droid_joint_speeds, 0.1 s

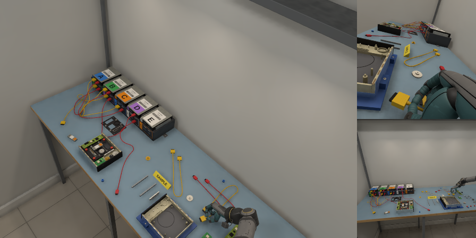R joints -1 67 16 54 37 65 -65, 542 230 31, -44 23 -87, 42 91 3, 0, tips 16 31 91, 16 43 92, 5 37 54. Torso joints 564. Base. Camera -19 16 1203, 54 44 -72, 70 -70 10

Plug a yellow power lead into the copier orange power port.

[0.04, -0.02, 0.05, -0.25, 0.06, 0.53, 0.43, 0.99, 0.000, 0.000, 0.000, 0.000, 0.000, 0.000, 0.000, 0.000, 0.000, 0.000, 0.000, 0.000, 0.00]
